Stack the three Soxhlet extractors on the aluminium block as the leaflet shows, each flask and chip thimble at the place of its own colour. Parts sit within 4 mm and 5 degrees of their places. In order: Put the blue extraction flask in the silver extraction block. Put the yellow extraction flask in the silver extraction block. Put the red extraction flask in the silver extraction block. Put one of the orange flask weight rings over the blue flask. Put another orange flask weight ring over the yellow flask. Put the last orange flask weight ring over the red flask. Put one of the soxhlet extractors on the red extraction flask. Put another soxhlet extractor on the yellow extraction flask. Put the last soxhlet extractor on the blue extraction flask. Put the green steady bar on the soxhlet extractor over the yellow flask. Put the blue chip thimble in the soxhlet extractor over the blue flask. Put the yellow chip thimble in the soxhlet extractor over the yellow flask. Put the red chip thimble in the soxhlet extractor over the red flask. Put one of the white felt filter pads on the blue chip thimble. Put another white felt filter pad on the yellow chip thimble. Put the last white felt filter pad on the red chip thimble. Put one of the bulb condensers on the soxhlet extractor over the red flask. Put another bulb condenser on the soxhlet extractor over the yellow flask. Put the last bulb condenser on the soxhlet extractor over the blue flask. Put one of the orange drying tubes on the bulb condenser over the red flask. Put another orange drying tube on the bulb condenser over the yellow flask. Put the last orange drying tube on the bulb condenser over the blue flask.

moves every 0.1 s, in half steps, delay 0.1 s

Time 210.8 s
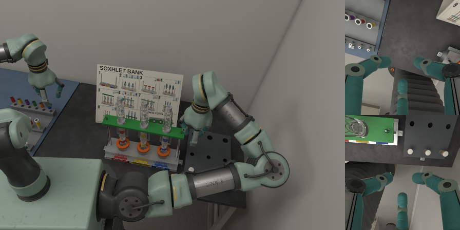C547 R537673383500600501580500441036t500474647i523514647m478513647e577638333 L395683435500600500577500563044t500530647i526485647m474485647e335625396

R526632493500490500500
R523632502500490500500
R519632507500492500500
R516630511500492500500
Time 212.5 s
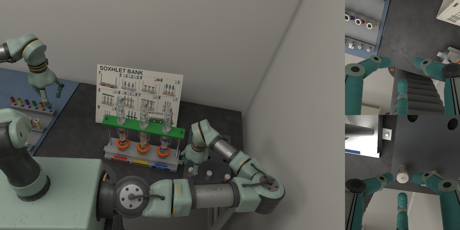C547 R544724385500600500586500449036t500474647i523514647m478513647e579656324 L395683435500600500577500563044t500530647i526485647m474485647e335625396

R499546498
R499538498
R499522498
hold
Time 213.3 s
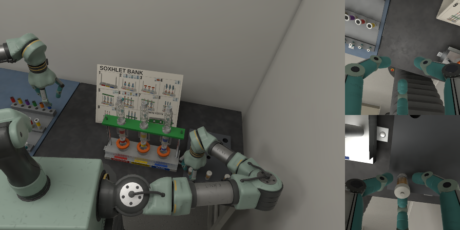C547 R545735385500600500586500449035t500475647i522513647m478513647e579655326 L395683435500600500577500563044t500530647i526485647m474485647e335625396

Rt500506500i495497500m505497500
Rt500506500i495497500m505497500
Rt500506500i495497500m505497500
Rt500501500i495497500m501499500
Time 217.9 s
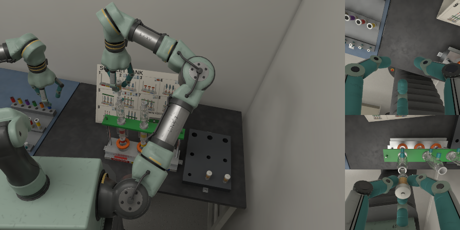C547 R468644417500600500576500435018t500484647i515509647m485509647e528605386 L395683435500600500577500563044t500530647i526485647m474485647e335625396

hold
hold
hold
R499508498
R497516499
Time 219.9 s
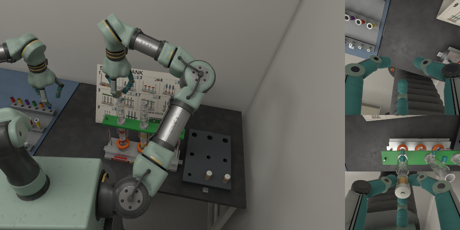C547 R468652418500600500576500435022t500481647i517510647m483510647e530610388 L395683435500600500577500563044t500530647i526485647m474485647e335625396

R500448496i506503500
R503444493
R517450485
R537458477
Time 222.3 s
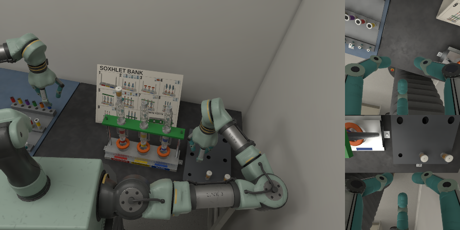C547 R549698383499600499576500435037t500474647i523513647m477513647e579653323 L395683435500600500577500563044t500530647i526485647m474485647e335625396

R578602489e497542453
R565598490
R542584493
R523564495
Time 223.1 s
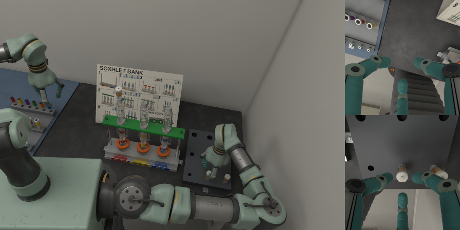C547 R564723381500600500576500435037t500474647i523513647m477513647e578662312 L395683435500600500577500563044t500530647i526485647m474485647e335625396

hold
R498498497
R499508498
R498522497
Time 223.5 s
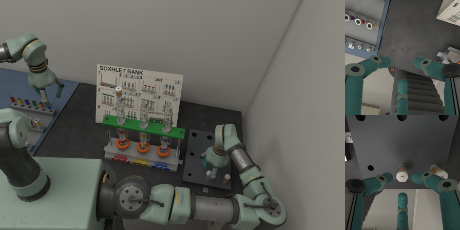C547 R564723381500600500576500435037t500474647i523513647m477513647e578662312 L395683435500600500577500563044t500530647i526485647m474485647e335625396

R498538497e503486508
R498548497e504480510
R499546498
R499538498
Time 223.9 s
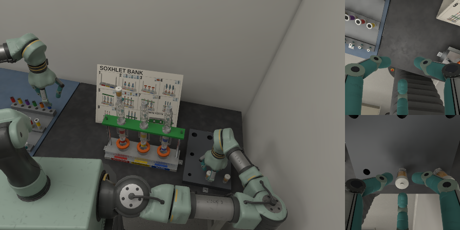C547 R564731381500600500576500435037t500474647i523513647m477513647e579661312 L395683435500600500577500563044t500530647i526485647m474485647e335625396

R497522499
hold
hold
Rt500505500i496498500m504497500
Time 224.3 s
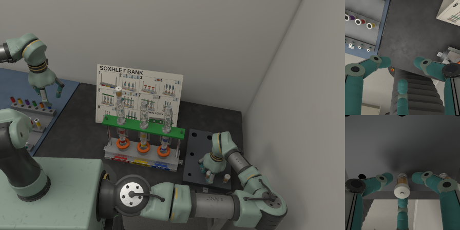C547 R564735381500600500576500435037t500474647i523513647m477513647e579660314 L395683435500600500577500563044t500530647i526485647m474485647e335625396

Rt500506500i495498500m505497500
Rt500506500i495498500m505497500
Rt500506500i495497500m505497500
Rt500506500i495497500m505497500
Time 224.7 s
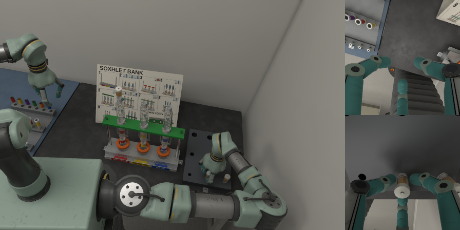C547 R564735381500600500576500435027t500479647i519511647m481511647e579660313 L395683435500600500577500563044t500530647i526485647m474485647e335625396

Rt500506500i495497500m505497500
Rt500501499i497498499m501499499
Rt500504498i495497497m506497497
Rt500508496i491495495m510494495
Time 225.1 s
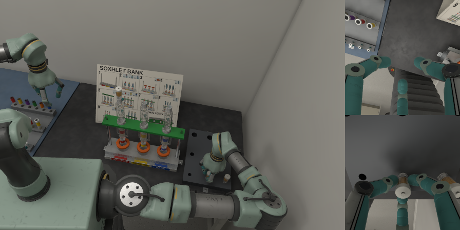C547 R564735381500600500576500435019t500483648i516509648m484509648e579660313 L395683435500600500577500563044t500530647i526485647m474485647e335625396

hold
Rm509495495
hold
hold
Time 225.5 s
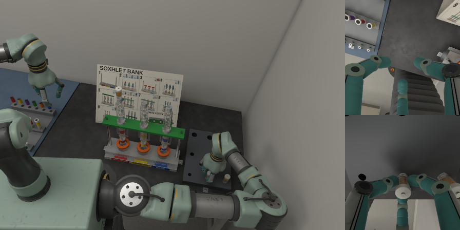C547 R564735381500600500576500435018t500484647i515509647m485508647e579660313 L395683435500600500577500563044t500530647i526485647m474485647e335625396

hold
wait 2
R497494499
hold
hold
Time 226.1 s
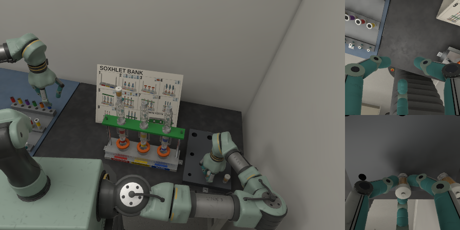C547 R564735381500600500576500435018t500484647i515509647m485509647e579660313 L395683435500600500577500563044t500530647i526485647m474485647e335625396

hold
R498480497
R498460497
R496438498
R491422501
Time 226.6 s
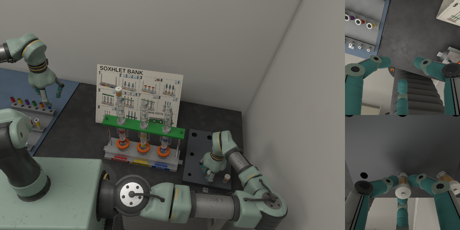C547 R564732381500600500576500435018t500484647i515509647m485509647e579660313 L395683435500600500577500563044t500530647i526485647m474485647e335625396

R477402505
R464386510
R450376514
R439376519
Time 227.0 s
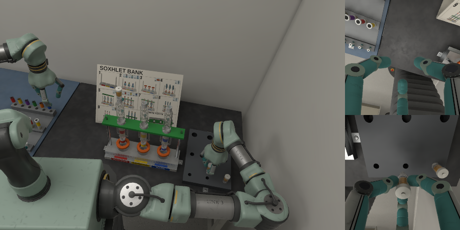C547 R561717382500600500576500435018t500484647i515509647m485509647e579658313 L395683435500600500577500563044t500530647i526485647m474485647e335625396

R431378522
R427380522
R426382520
R426382520
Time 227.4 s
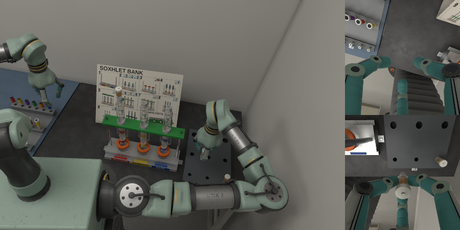C547 R550696386500600500576500435018t500484647i515509647m485509646e579653323 L395683435500600500577500563044t500530647i526485647m474485647e335625396

R427382522e483432583
R425380523
R425380523
R425382523
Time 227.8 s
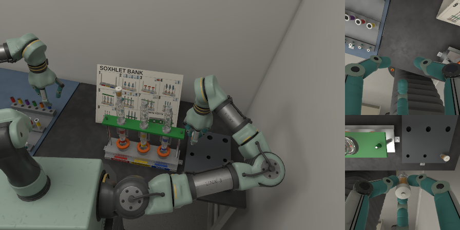C547 R538675390500600500576500435018t500484647i515509647m485509646e577642337 L395683435500600500577500563044t500530647i526485647m474485647e335625396

R423386527
R419388529e447406573
R411396534e437404570
R405406540e428402566
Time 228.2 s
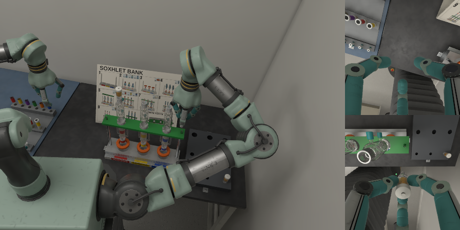C547 R524655395500600500576500435018t500484647i515509647m485509646e569627351 L395683435500600500577500563044t500530647i526485647m474485647e335625396

R397424547e420416573
R393444555e417434579
R392470557
R400494555
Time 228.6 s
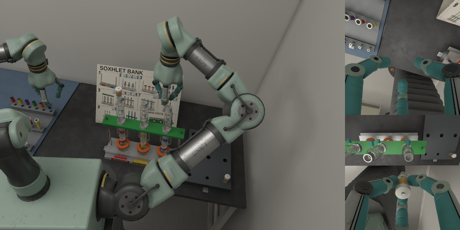C547 R507641403500600500576500435018t500484647i515509647m485509646e556611363 L395683435500600500577500563044t500530647i526485647m474485647e336625396

R423512543
R449522527
R475518513m508495497
R490508504
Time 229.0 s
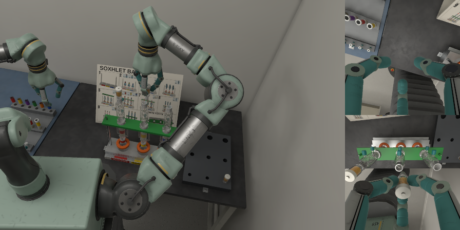C547 R492642412500600500576499435018t500484647i515509647m485509646e546609375 L395683435500600500577500563044t500530647i526485647m474485647e335625396

hold
hold
hold
R499508498
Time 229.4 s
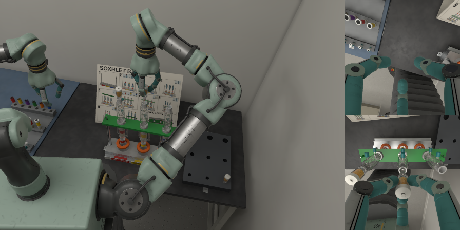C547 R491643413500600500576500435018t500484647i515509647m485509647e545610376 L395683435500600500577500563044t500530647i526485647m474485647e335625396

R498518497
R500526496
R500526496
R501528497
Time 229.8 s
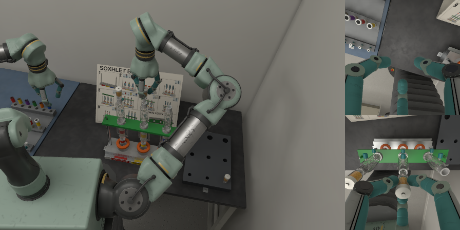C547 R491647413500600500576500435018t500484647i515509647m485509647e546612377 L395683435500600500577500563044t500530647i526485647m474485647e335625396

R499528498
R499522498
hold
hold
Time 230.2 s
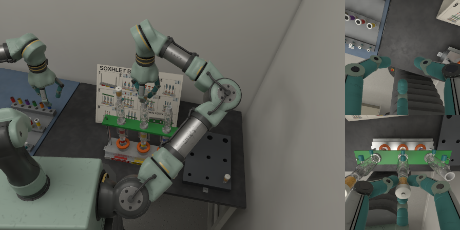C547 R491652413500600500576500435018t500484647i515509647m485509647e547615378 L395683435500600500577500563044t500530647i526485647m474485647e335625396

hold
Rt500505498i493497497m506496497
R499496498t500502499i498499499m502499499
Rt500499500i501500500m499500500
R499492498t500498500i502501500m498501500
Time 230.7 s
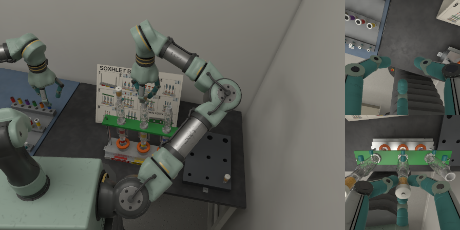C547 R491652413500600500576500435019t500484647i516509647m484509647e548616378 L395683435500600500577500563044t500530647i526485647m474485647e335625396

R500478496t500497500i503501500m497502500
R500462496t500496500i504502500m497502500
R500450496t500492500i506503500m494504500
R501446494
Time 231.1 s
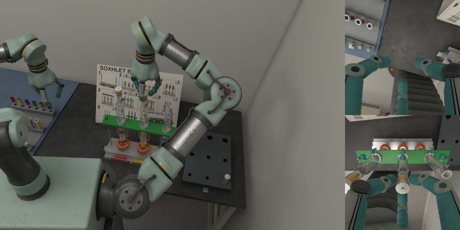C547 R491648413500600500576500435027t500479647i519511647m481511647e547614377 L395683435500600500577500563044t500530647i526485647m474485647e335625396

R515450491
R535460485
R567474475m500500499
R594486465
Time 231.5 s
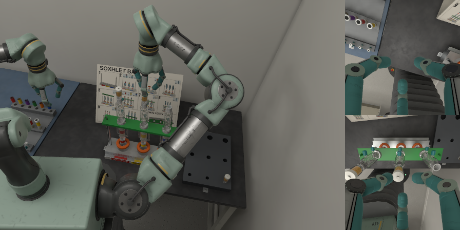C547 R494641412500600500576500435037t500474647i523513647m477514647e546608373 L395683435500600500577500563044t500530647i526485647m474485647e335625396

R613502458
R620518454
R620536454
R614550455
